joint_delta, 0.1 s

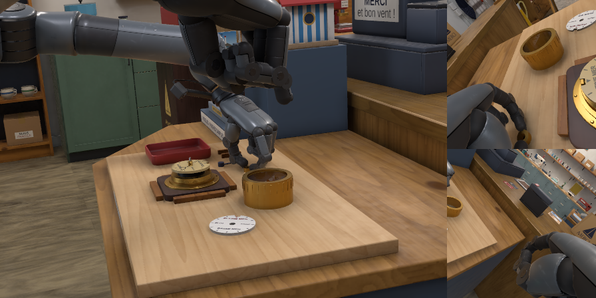R joints 59 87 -28 109 -87 74 -161, 515 -193 1085, 8 3 -100, 92 37 9, 0, tips 35 77 95, 30 110 120, 6 40 65, -13 38 60. L joints 82 71 -88 71 132 -54 -51, 668 332 862, -1 0 -100, -58 81 1, 5, tips 17 -31 106, 25 -59 109, 6 -45 64, -14 -43 57. Torso joints 538. Camera 383 -698 1195, 22 94 -26, 97 -24 -7

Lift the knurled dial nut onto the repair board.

R501499500499500501500500t500500500i500500500m500500500r500499501 L499500500500500500500502t500502500i500498500m500500502r500500501
